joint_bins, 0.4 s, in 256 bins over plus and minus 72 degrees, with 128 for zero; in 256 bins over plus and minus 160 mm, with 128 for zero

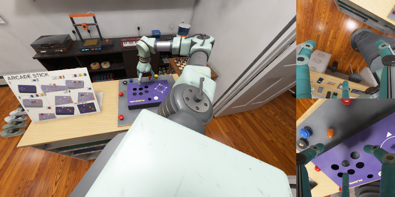R joints 106 92 -113 104 -119 96 8, 344 -547 120, 4 5 -100, -90 43 -2, 99, tips 0 -62 147, 47 27 147, -48 27 147. L joints 133 40 -94 98 -106 138 -80, 402 206 473, 0 0 -100, 0 -100 0, 142, tips 0 82 147, 71 -41 147, -71 -41 147. Torso joints 398. Base. Head -62 52. Camera 59 -69 606, 28 -55 -79, -89 -46 0

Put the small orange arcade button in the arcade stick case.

125 126 129 119 136 123 94 119 128 137 128 118 122 128 138 122 128 128 128 128 128 128 128 128 255 128 128 128 128 128 128 128 128 128 128 128 128 128 128 128
